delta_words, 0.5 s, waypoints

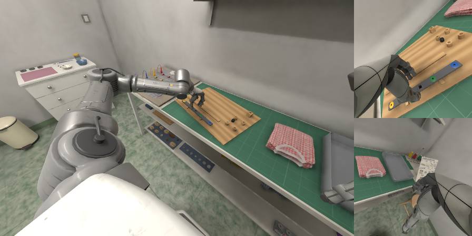R 311 224 47, 0 100 0, 99 0 -10, 104, tips 9 -10 133, 25 112 135, 7 113 135, -11 113 131. L 124 476 600, 0 100 0, -84 0 -55, 44, tips 13 -19 134, 25 -81 136, 7 -79 135, -11 -43 71. Base. Camera 546, 0 70 71, 100 0 0

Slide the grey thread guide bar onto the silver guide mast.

R right 0t500500500i500500500m500500500r500500500 L down 10 tipaway 0 close 7t501494500i500504500m500502499r500499499 B500500500
